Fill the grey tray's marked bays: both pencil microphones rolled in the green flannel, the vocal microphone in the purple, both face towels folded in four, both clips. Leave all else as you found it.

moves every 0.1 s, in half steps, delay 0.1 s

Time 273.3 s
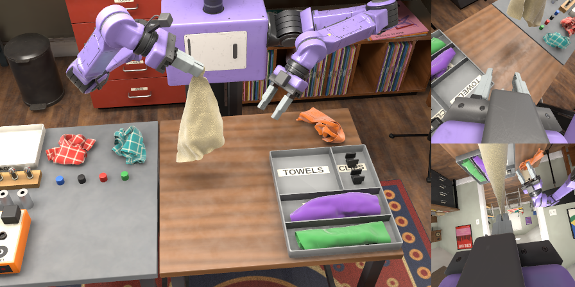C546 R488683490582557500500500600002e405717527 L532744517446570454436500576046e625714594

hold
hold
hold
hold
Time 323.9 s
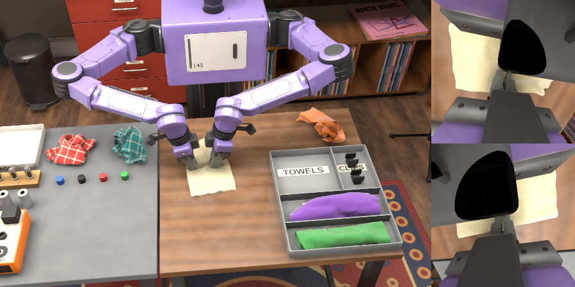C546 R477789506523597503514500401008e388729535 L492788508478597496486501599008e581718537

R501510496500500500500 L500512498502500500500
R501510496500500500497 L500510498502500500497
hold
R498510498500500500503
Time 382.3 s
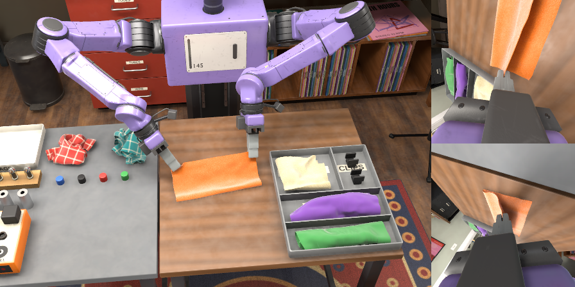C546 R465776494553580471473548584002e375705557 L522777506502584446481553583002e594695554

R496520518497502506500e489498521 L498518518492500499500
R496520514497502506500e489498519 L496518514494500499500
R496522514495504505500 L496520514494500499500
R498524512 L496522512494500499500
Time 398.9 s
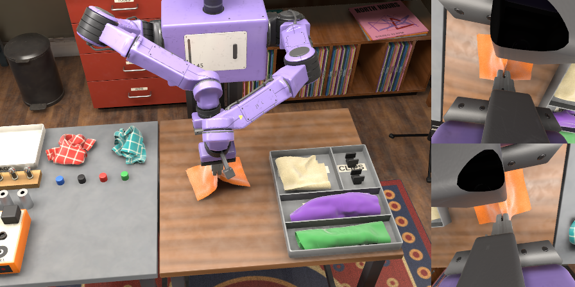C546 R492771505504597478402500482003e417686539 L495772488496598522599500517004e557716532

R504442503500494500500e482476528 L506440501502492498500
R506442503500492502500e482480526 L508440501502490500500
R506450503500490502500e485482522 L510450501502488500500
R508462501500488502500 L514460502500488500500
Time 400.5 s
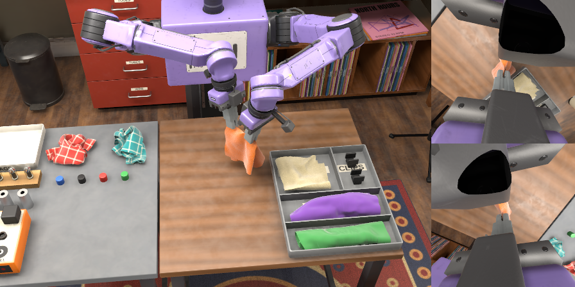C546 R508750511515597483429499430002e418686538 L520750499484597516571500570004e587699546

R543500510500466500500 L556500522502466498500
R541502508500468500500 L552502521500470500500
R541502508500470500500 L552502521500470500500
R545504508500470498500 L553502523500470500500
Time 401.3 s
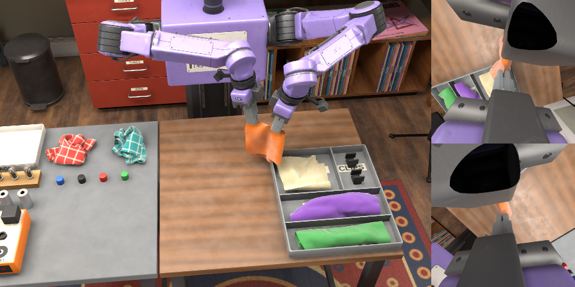C546 R522750515520597490457499410002e429692532 L538750507479597510543500590004e605699562

R552504507500470498500 L555506526500470500500e552518566
R551504509500470498500 L555504526500470498500e550522565
R551504509500470500500 L555506524502472498500
R550504507500472500500 L553504523502472498500
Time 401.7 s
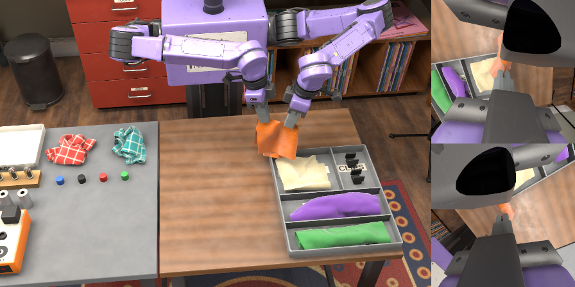C546 R532750517522597494476500403002e436695530 L549750512478597505524500597004e613701571

R550504507500474500500 L549504523502474500500
R546506506500474500500e538512499 L547504523500474500500
R544506506500476500500 L544506520500476500500
R540506505500478498500 L540506520500478500500
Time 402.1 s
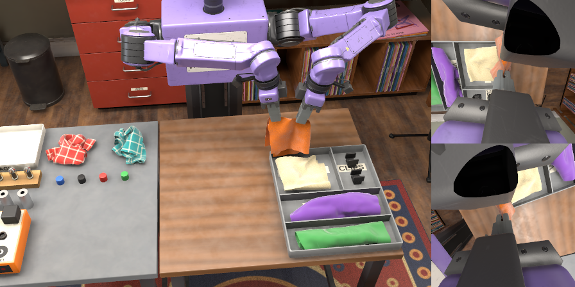C546 R539750518522598497490500401002e444698530 L556750516477597502510500599004e618705579

R536504505500480498500 L536506517502480500500
R532504504500484500500 L532504514502482498500
R528502504500486500500 L527504512502486498500
R524502501500488500500 L523502509500488498500
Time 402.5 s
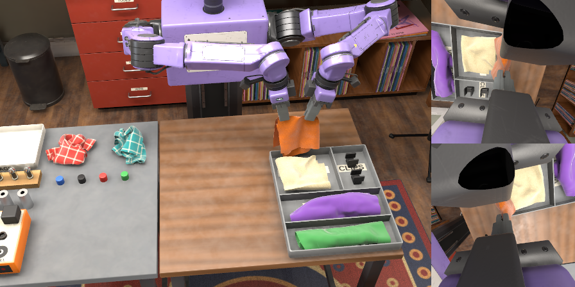C546 R545751520523597500502500400002e450701529 L563751520477597500498500600004e622709586

R516502500 L515504506500492500500
R512504500500494500500 L512502502500494500500
hold
hold
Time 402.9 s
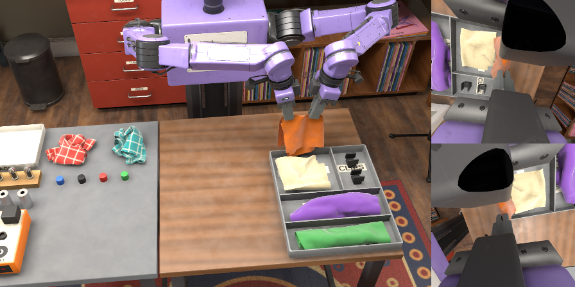C546 R549751520522597501508500400002e453702530 L566751522477597498492500600004e624712589

hold
hold
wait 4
R499502506 L497504508
R498502516 L498506518
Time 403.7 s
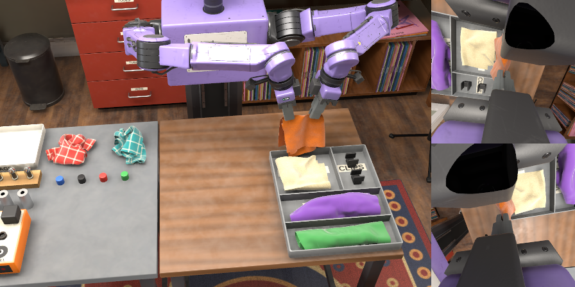C546 R549751520522597501508500400002e454702530 L566751522477597498492500600004e624712589

R496504530e488486502 L496506532
R495506538502498500500 L497508538
R495510534 L495510534
R497514524 L497516524
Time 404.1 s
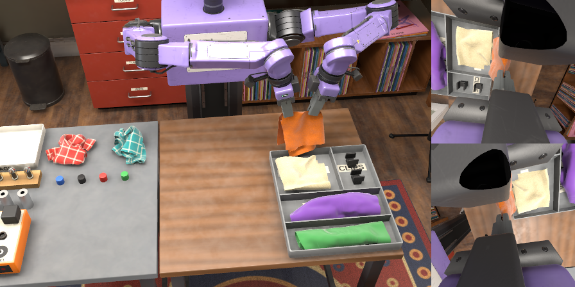C546 R548751525522597501508500400002e452701530 L566751526477597498491500600004e625715593

R500528512 L498530512
R501540504 L499542504
R500544498 L500544498
R501538492 L499538492
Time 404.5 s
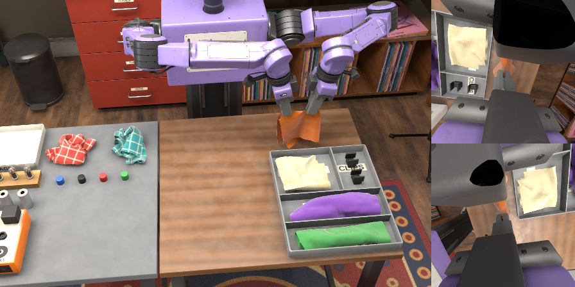C546 R548755528522597502509500400002e452702529 L566755530477597498491500600004e626718595

R501524480 L501526480
R502516468 L501518466
R504512454e502510498 L502512454
R505510446e504510499 L503510446
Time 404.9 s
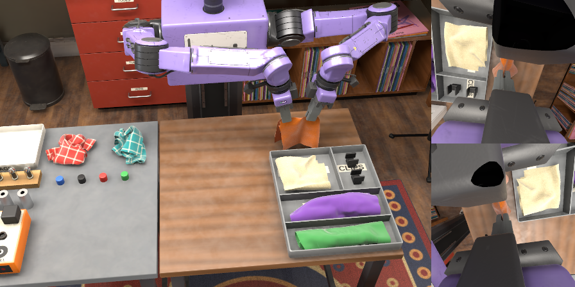C546 R548760526522597502509500400002e452704529 L566760528477597498492500600004e626718594

R505510446e504510499 L505510446
R505510450e504508499 L505510448
R504512452 L504512452
R504514454 L502514454
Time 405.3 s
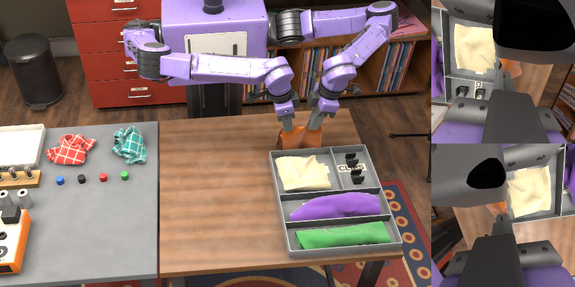C546 R549761519522597503509501400002e454708528 L566761520477597499492499600004e624714588

R504516454 L504516454
R504518456 L504518454
R504518456 L504518456
R504520456 L504520456
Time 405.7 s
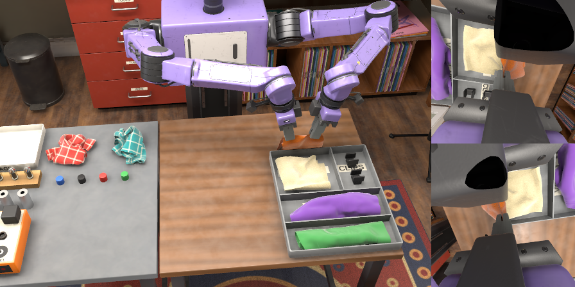C546 R549763511522597503509501400002e456711527 L567763512477597499492499600004e622711583

R504520456 L504522456
R504522456500500498500 L504522456
R504524456501500496500 L504524458500498498500e496504485
R506526458 L504526458
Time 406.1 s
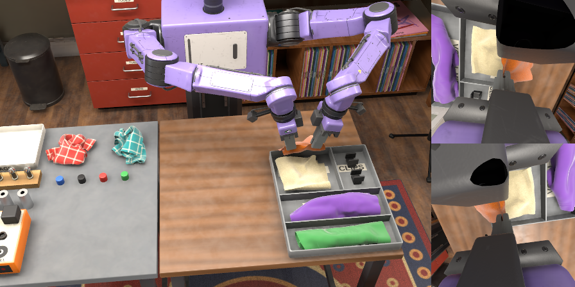C546 R550766504522597503509501400002e458714527 L568767505477597499492499600004e619709577

R505526460501500496500e498516498 L503528460
R505526460501500496500e498518498 L503528460500500498500
R503526460 L503526462
R503526460501500496500 L503526464501500496500
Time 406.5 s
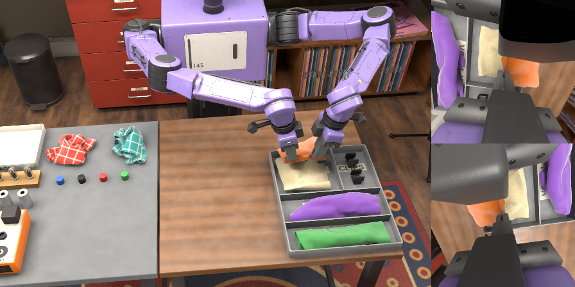C546 R550770498525597503509501400002e460718527 L568771499478598499491499600004e617710572

R505528462501500496500 L503528464
R505528462 L505530464
R505530462501500496500 L505530462
R505530462 L505528464500500498500
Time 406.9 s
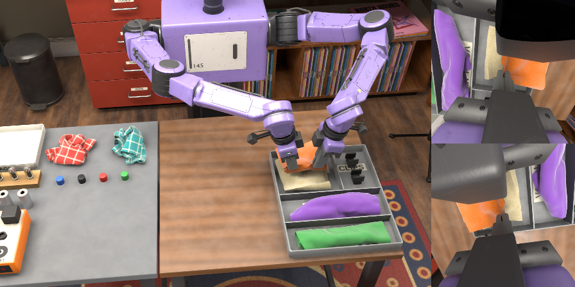C546 R551774492527596504509501400002e463722527 L568775493480598499491499600004e614710566

R507528465501500496500 L503526466502500498500
R507524467 L502524472
R506518473 L503520476
R505514478 L502516482
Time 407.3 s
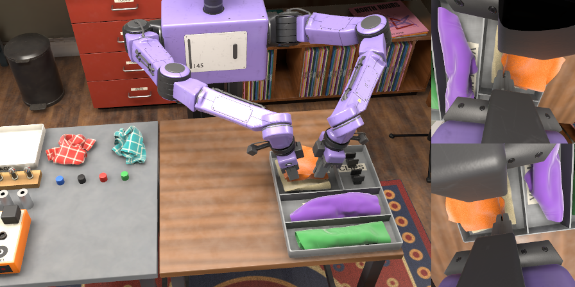C546 R551779487529596504509501400002e466726529 L569779488480598500492498600004e611711562

R504508486500500500500
hold
R503502492
hold
hold
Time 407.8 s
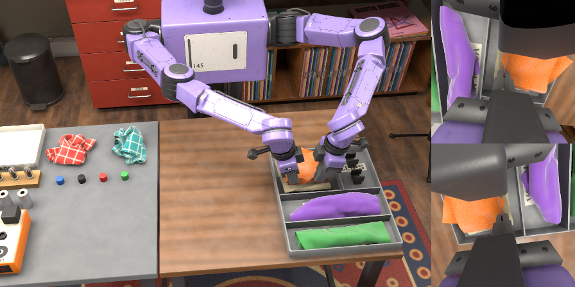C546 R551780485529596504509501400002e468728530 L569780486480598500492498600004e610712560

hold
R503498496 L502500500
R502494500 L502494502
R501486504 L501486508
R501480510500500502500 L500480512
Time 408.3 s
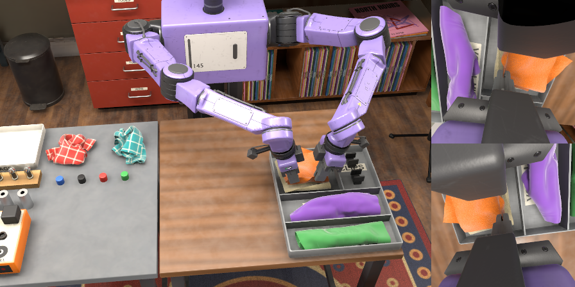C546 R552780485529596504509501400002e468727530 L569780487480598500492498600004e610711560

R502472516499500504500 L500472516
R501466520 L499468520498500500500
R499462522499500504500e473466490 L499462522
R499462522499500504500e473462494 L499462522
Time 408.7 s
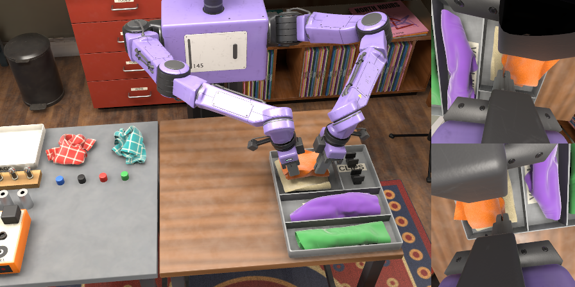C546 R551775488528596503509501400002e465724529 L569775490480598500492499600004e612709563

R499462522e475464495 L499462522
R499464520 L499464522500500500500
R499464520 L499466522
R499464520 L499466522
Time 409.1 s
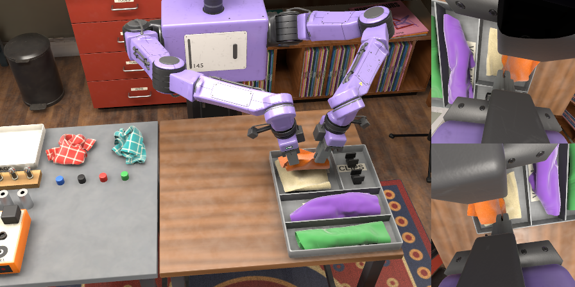C546 R551768493526596503508501400002e463719528 L569768494480598498491500600004e614707568

R497462522 L499464522500500498500
R497460524 L497464524
R497458524 L497462526e515496536
R497458524 L497462526
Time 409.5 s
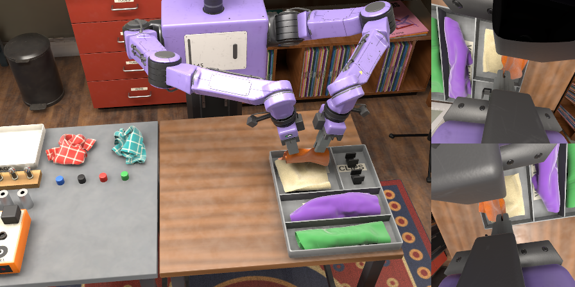C546 R550761497526596503508500400002e460715528 L568761499481598498492500600004e615705572

R497458522 L497462524502500498500
R495462522500500498500 L495462522
R495464520 L495464520503500496500
R494470517 L494464517
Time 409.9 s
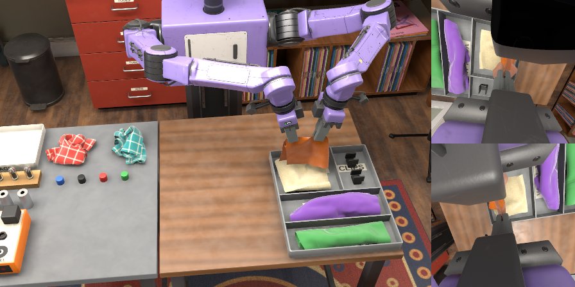C546 R550754501526596503508500400002e458710528 L568755503481598498492500600004e616704575

R494474513e480478501 L494466513501500496500
R494482511502500498500 L495468509501500494500
R493486507501500494500 L491470505501500492500
R489488507502500488500 L488470502502500486500
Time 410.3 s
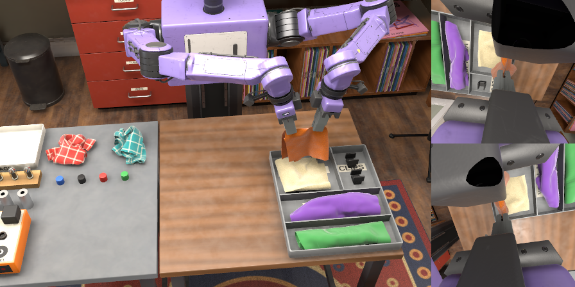C546 R549749505528596503508501400002e455707528 L567748506484599499492500600004e616702577

R483490506502502482500 L482470502503502480500
R479490503503502476500 L476470501501502476500
R475490503502504470500 L472472500502502472500
R474490500502504468500 L470472500502504468500e459450488
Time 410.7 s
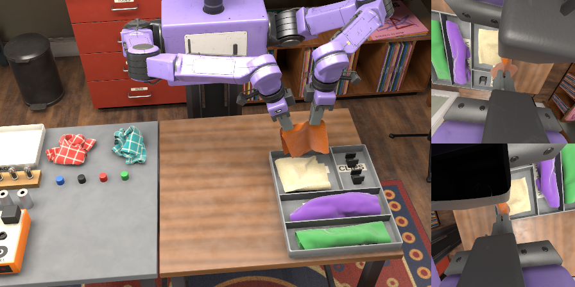C546 R546747506536593503507500400002e447707526 L564743507493600499493500600004e612696575

R474490500503504466500 L468474498503504466500
R474492500503502466500 L468476498503504466500
R476494499503502466500e414530494 L468480496503504466500
R476494499502504468500e422532497 L470482496502504468500
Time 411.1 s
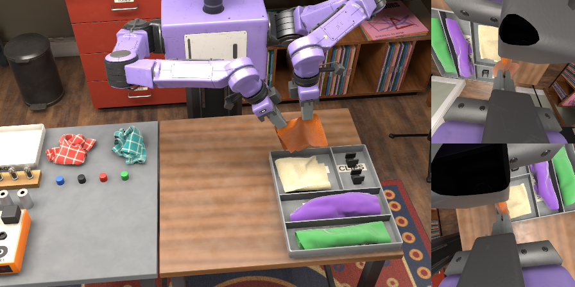C546 R541745507556583503505500400002e432710523 L558738507514599501495500600004e603687571

R478496497502504472500 L472486496502504470500
R480498497502502474500 L474488497502502474500
R482500496502502474500 L475490495500502474500
R482502496502502472500 L473492494500502474500
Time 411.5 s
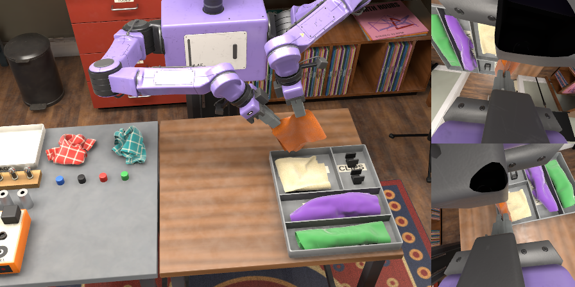C546 R538744507567574502503500400002e420717523 L554735507529596501497500600004e592681567

R482504496502502472500 L471492494500504472500
R480504495500502472500 L469492494500502472500
R482502496500502472500 L469490494500502472500
R482504496500504474500 L471492494500502474500
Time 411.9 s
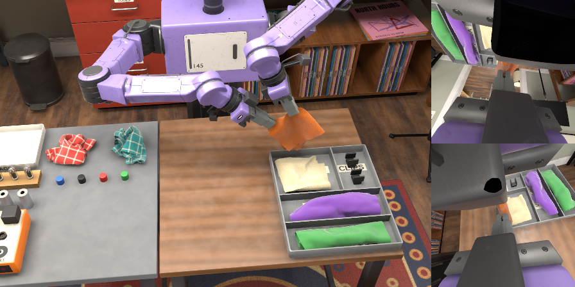C546 R535744506580560501502500400002e412724524 L548733507546589500499500600004e581676565

R484506496502504474500e451540516 L473492494499504476500
R484506496501502476500 L473494494501504476500
R484506496501502478500 L475494495501502478500
R485506494501502480500 L476494495501502480500
